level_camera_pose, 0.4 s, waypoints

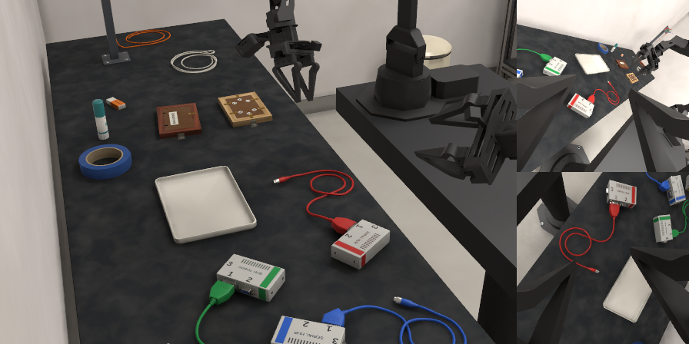R 60 572 1224, 16 87 -46, -39 -37 -84, 66. L 231 489 883, -76 34 55, 45 -35 82, 66. Camera 773, -2 52 86, 100 4 0
R515643556516587454461463416066 L558622471424534555545465582066

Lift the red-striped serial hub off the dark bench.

R516652529506597475517474405066
